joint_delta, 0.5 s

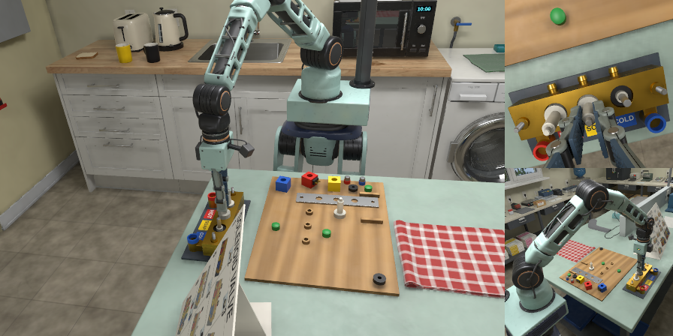R joints 27 45 13 84 -12 51 -105, 574 -181 92, 1 0 -100, 100 7 1, 15. Torso joints 418. Base. Camera 1386 148 709, -82 -25 -51, -26 96 -5

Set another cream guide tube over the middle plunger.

R501504499502499493500485 B500500500
